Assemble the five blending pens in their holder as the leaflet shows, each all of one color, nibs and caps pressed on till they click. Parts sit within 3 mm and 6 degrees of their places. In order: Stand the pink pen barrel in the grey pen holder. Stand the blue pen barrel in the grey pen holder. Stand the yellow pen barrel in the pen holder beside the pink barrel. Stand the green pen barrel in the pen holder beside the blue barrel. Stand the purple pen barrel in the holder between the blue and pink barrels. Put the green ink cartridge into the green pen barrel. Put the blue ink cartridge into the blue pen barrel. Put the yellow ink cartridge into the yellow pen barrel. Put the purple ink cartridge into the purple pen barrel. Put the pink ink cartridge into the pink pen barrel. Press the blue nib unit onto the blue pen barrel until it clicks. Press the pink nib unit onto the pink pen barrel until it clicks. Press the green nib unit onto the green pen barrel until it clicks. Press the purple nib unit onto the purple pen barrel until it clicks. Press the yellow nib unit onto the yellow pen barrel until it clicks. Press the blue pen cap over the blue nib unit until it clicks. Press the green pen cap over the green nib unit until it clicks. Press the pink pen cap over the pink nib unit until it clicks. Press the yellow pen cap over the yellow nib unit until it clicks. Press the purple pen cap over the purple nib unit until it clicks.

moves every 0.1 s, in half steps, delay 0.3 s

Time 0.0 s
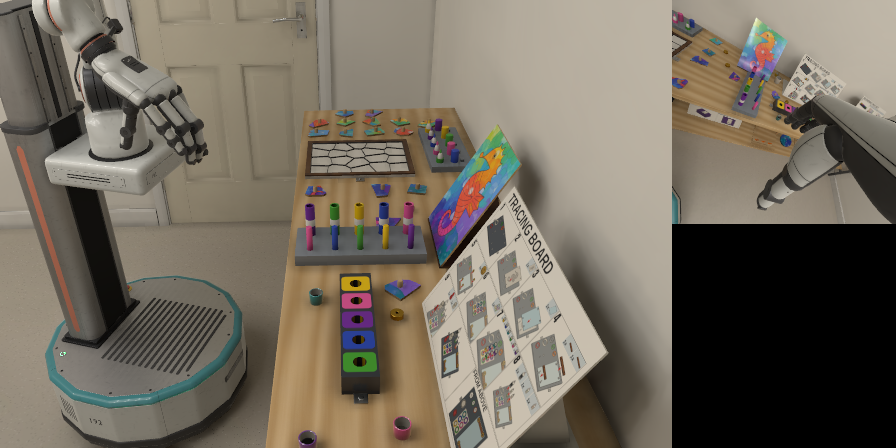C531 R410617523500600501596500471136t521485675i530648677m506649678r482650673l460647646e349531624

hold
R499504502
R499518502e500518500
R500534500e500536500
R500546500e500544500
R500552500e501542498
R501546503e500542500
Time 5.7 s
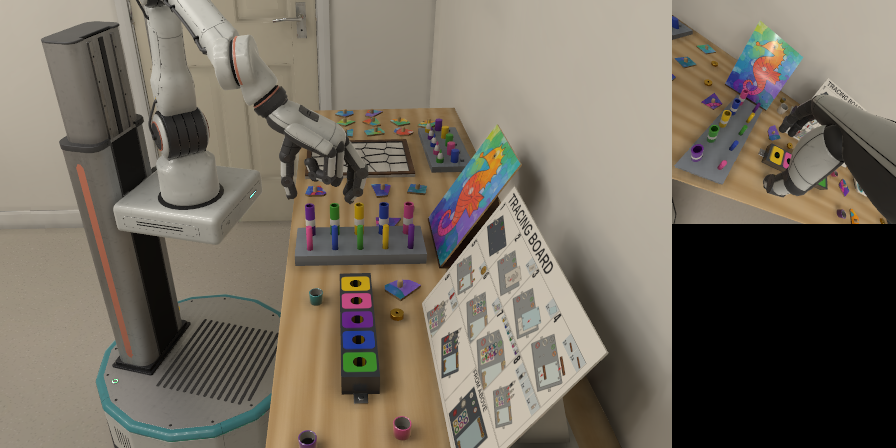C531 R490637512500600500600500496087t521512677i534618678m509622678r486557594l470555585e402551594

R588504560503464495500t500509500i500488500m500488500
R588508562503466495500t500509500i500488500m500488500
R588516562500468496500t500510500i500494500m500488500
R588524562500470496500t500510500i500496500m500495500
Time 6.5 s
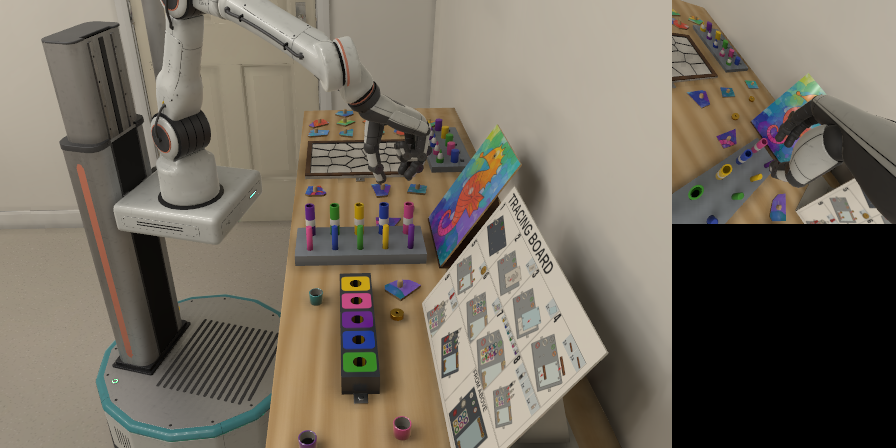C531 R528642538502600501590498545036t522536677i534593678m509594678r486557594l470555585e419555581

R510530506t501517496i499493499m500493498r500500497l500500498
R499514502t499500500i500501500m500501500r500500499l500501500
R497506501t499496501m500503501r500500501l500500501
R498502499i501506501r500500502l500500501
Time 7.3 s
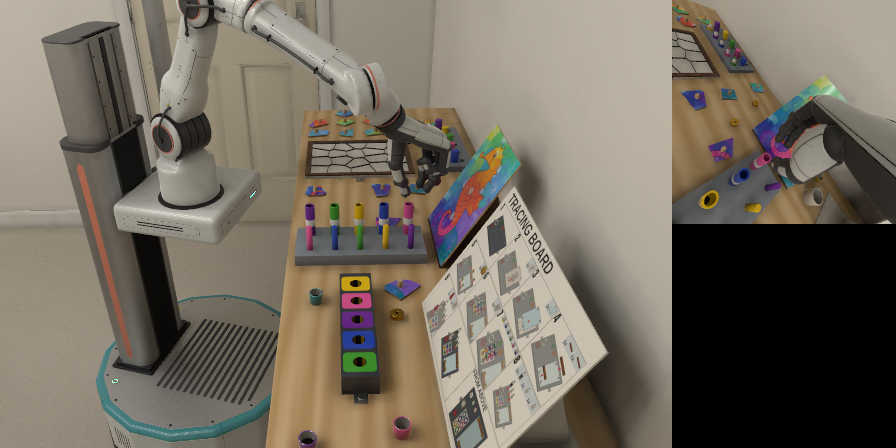C531 R538654545503600503586496550028t521542676i534591678m509592678r486557594l470556585e429559577

hold
R496496502
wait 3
R489510503
R481522504
R481536504
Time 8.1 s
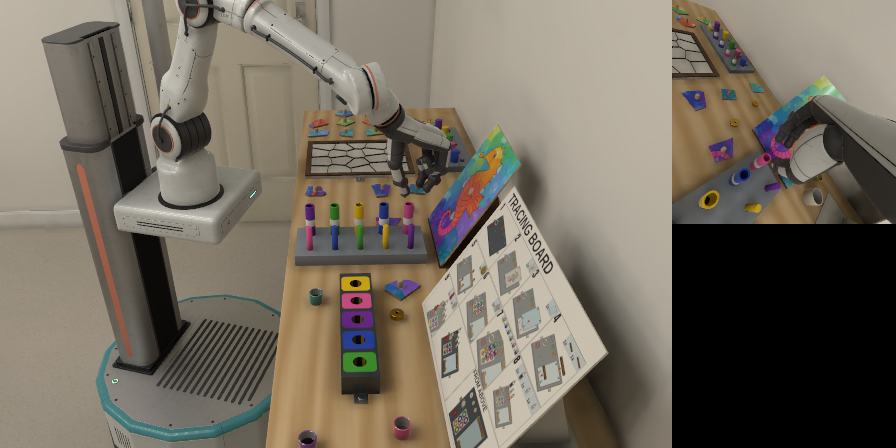C531 R538653545503600503586496550028t521542677i534591678m509592678r486557594l469556584e429559578

R485544502
R492542502
R496530500
R497518501
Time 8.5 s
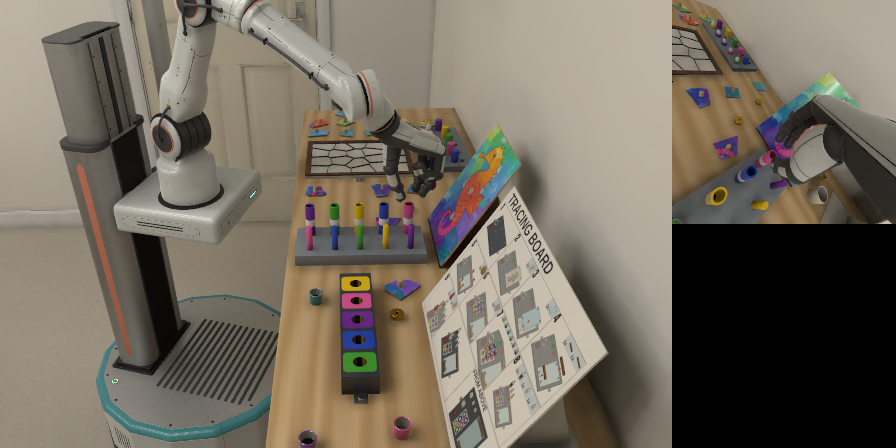C531 R535658545503600503586496550028t521542677i534591678m509592678r486557594l469556584e428559578

R497512501
R499506502
hold
hold
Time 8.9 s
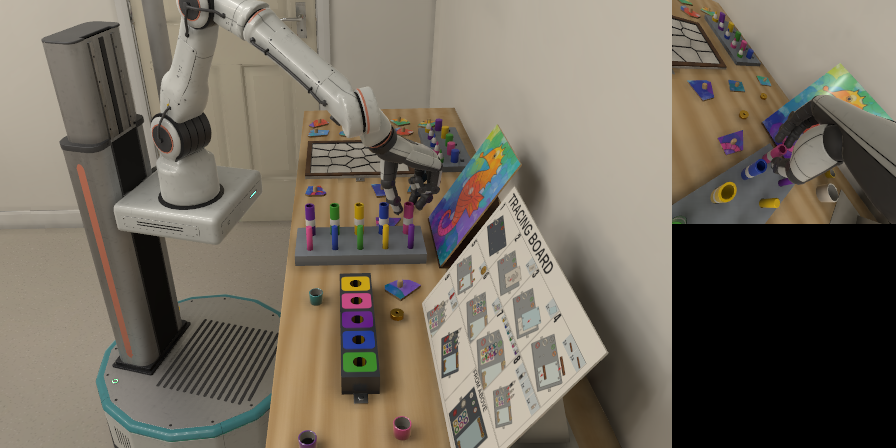C531 R534665546503600503586496550028t521542677i534591678m509592678r486557594l469556584e430560577

R497498501
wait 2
Rt500505500i500495500m500495500
R498498499
Rt500505500i500495500m500495500
Rt500504500i500495500m500495500
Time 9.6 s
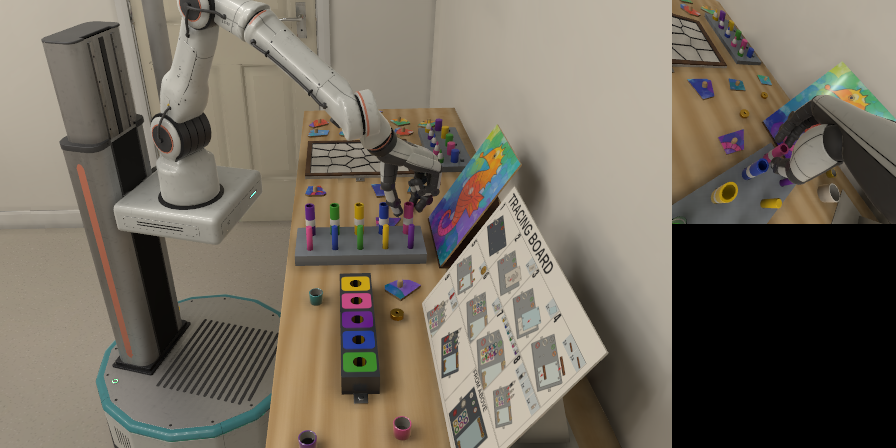C531 R534666546503600503586496550028t521542677i534591678m509592678r486557594l469556584e430560577

Rt500504500i500495500m500495500
Rt500504500i500495500m500494500
Rt500501499i500499499m500499499
Rt501511496i499496498m500495497r500500498l501500498
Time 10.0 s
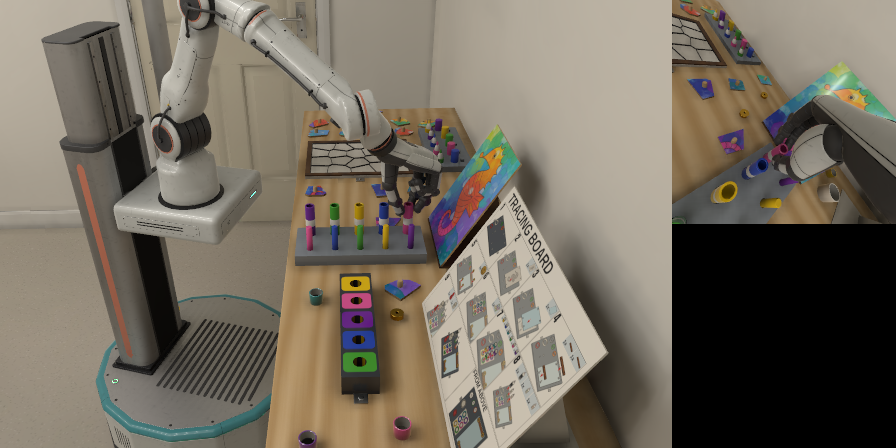C531 R534666546503600503586496550017t521547677i534585678m509586678r486557594l469556584e430560576

Rt502522493i498492497m500491495r500500496l501501496
Rt503528490i497488496m499487494r500500496
R497490501r500500496l501501496
R497476501i497487495r500500496l501501497
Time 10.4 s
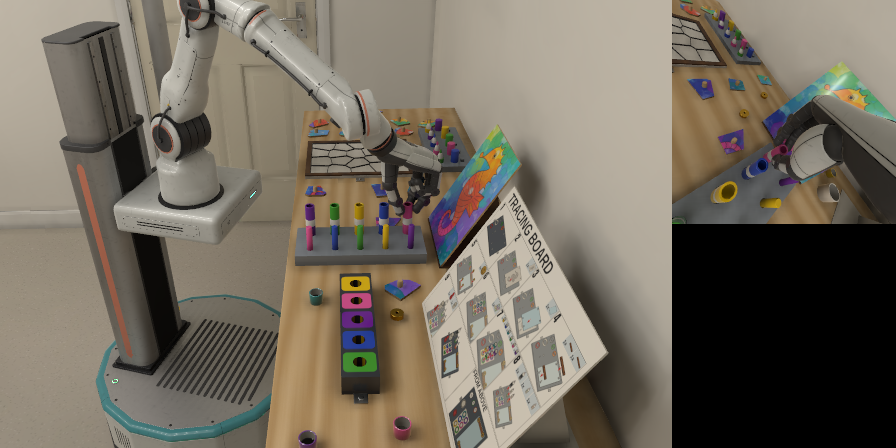C531 R534666546503600503586496550014t521548676i534583678m509583678r486557593l470556584e430560576

R497454498t502525491m500487494r500501496l501501497
R495428492r500501496l500501497
R486414477
R476416455r500501496l500501497
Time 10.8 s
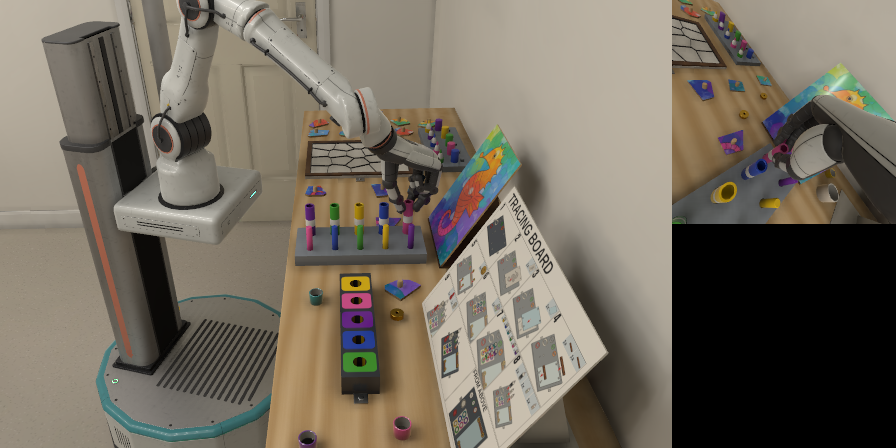C531 R534664546503600503586496550011t522551676i533583678m508583678r486557588l470557579e429559577

R467430432500500500500
R459448415r499501497l500501497
R452468407r499502498
R451480401
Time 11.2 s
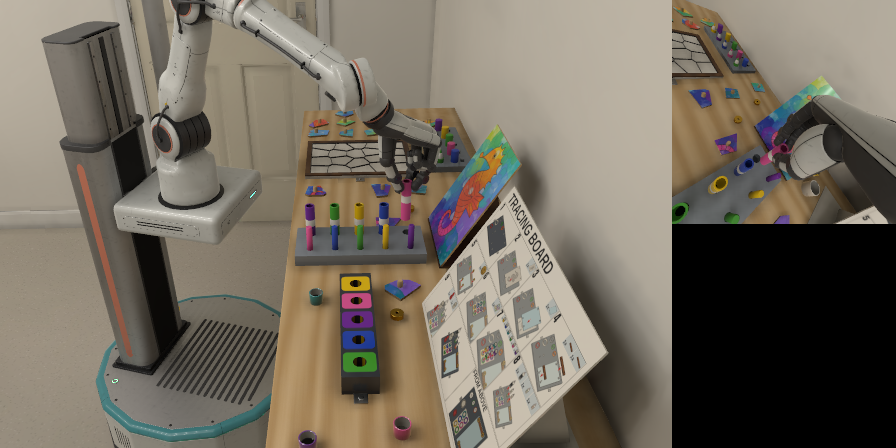C531 R532648541503600503586496550011t521550676i533583678m509583678r486558584l470558576e425557578

R452488399499500502500
R452496399i498487496r500502499
R451502401
R453508402
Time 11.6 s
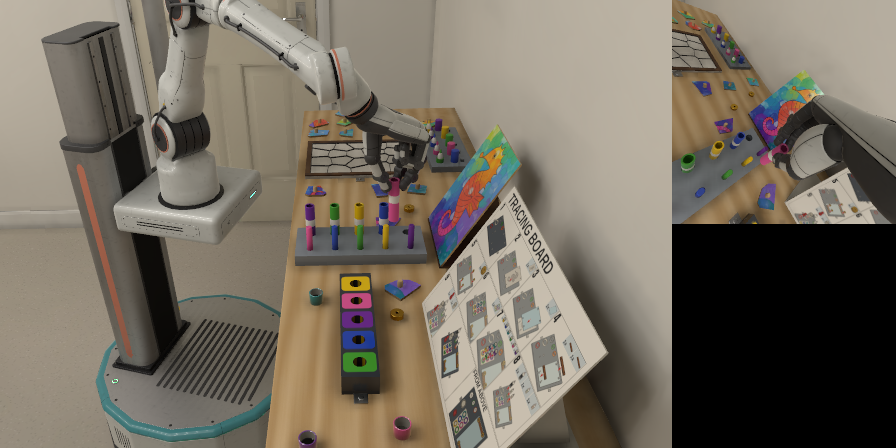C531 R523640521504600503586495550011t521550676i533582678m509583678r486560580l469559573e424559572

R453514402
R453522405497500501500
R459532415
R466544434
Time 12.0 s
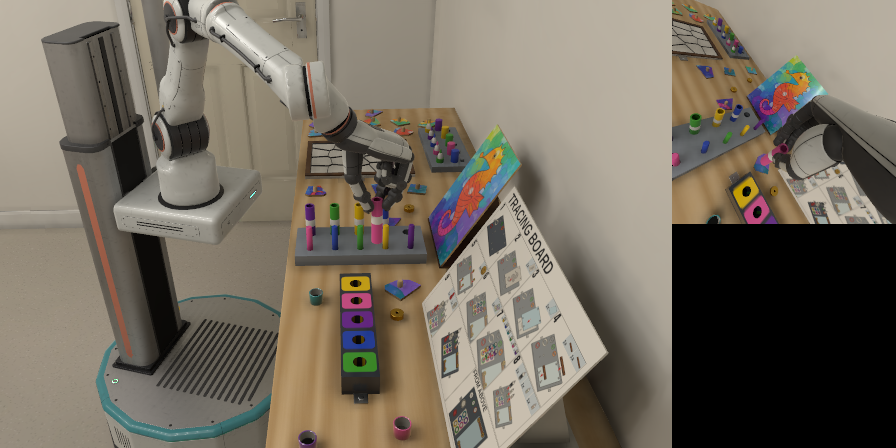C531 R513640500504600503586495550011t521550676i534582678m509583678r486561580l469559573e425564561

R477544457
R488532481
R496518495
R499510502
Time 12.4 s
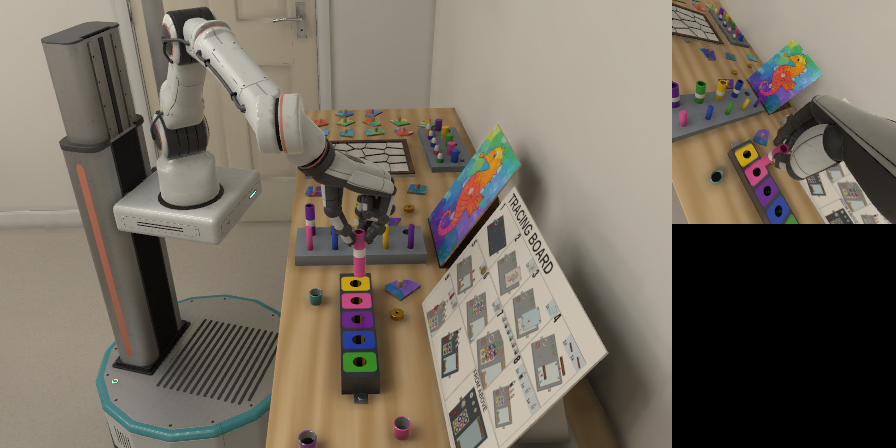C531 R504647481504600502586495550011t521550676i534582678m509583678r486561580l469559573e426572549

R499504502
hold
hold
hold
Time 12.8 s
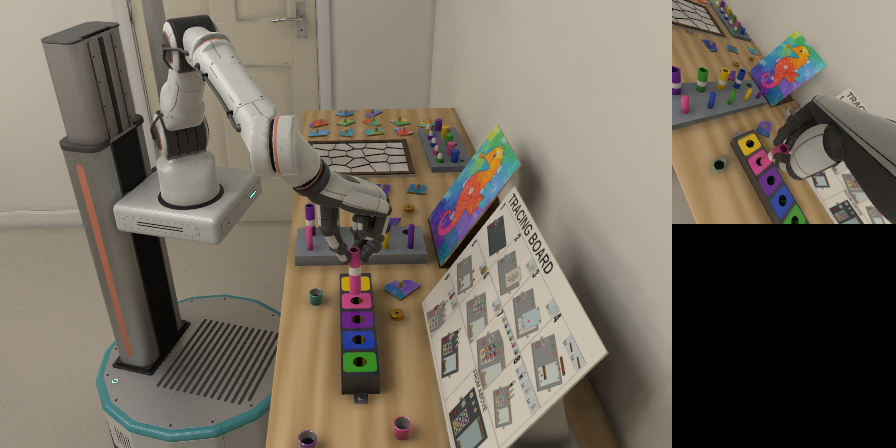C531 R502652478504600502586496550011t521550676i534582678m509583678r486561580l469559573e426574546

hold
hold
R500498504
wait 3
R499500502
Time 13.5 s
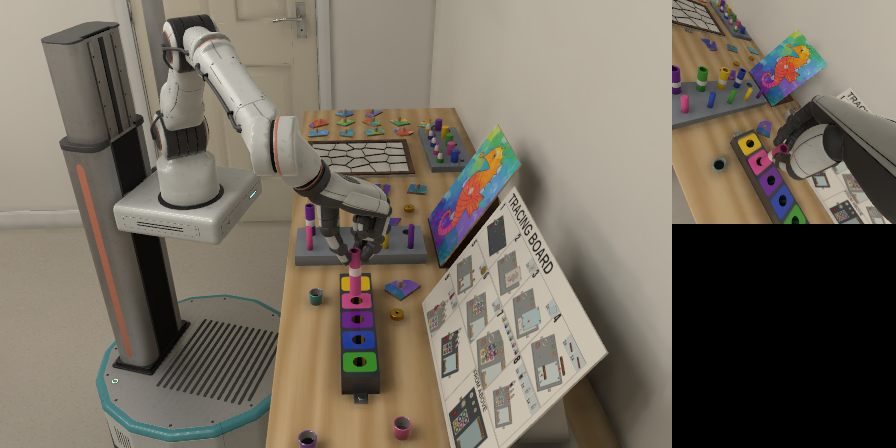C531 R503652478504600502586496550011t521550676i534582678m509583678r486561580l469559573e426574546

R501504503503500499500
R501508503
R501510503502500501500
R500508504502500501500
R500508504502500501500
R501508503502500501500
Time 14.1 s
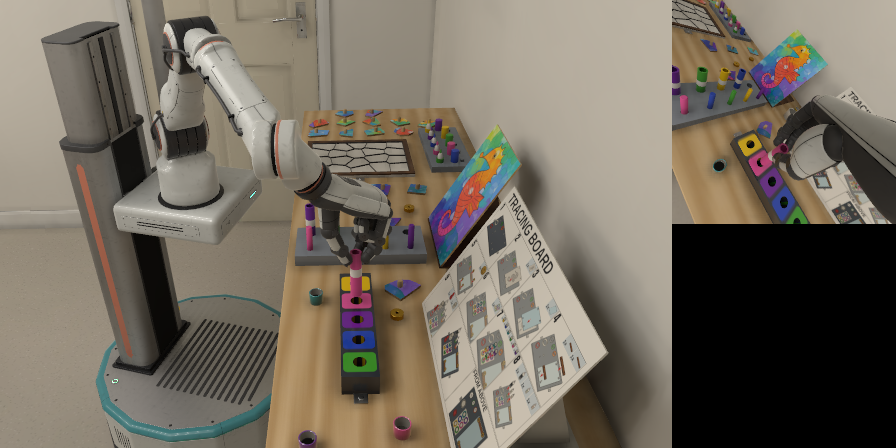C531 R503654479504600503586495550011t521550676i534582678m509583678r486561580l469559573e427574546

R501510503502500501500
R501510503
R499510502
R499508502
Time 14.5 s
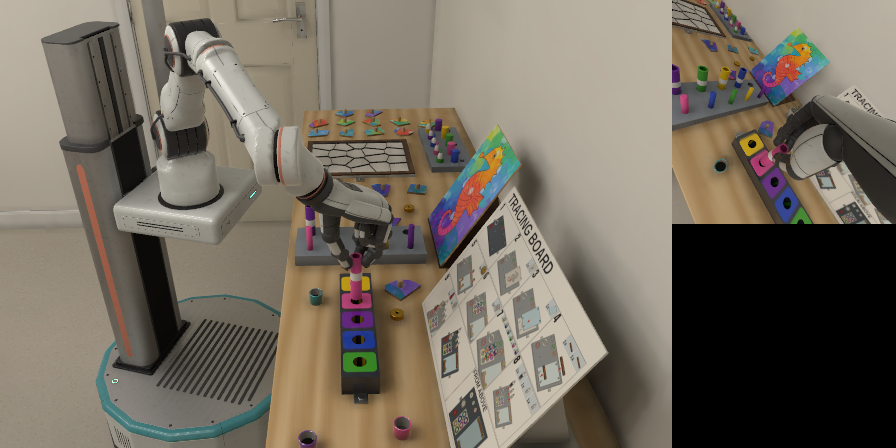C531 R503656479503600504586495550011t521550676i534582678m509583678r486561580l469559573e427575545

R499508502
R498508503
R498510503
R499508502
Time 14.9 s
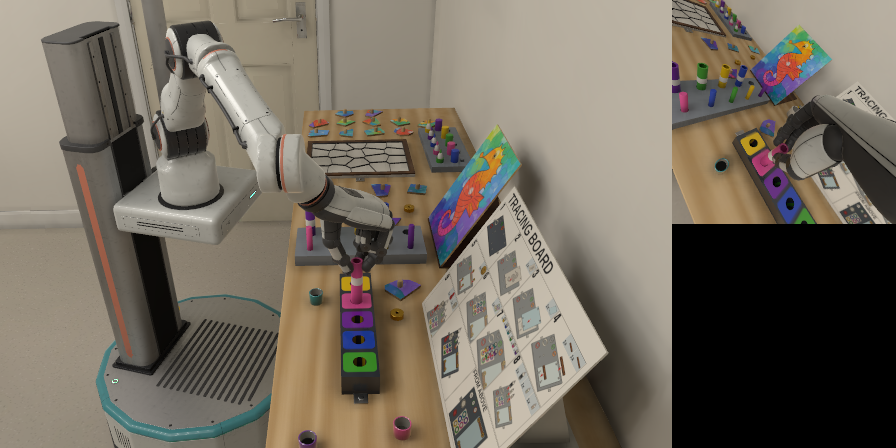C531 R503659479503600505586495550011t521550676i534582678m509583678r486561580l469559573e428576544

R499508502
R499510502
R499510502
R499508502
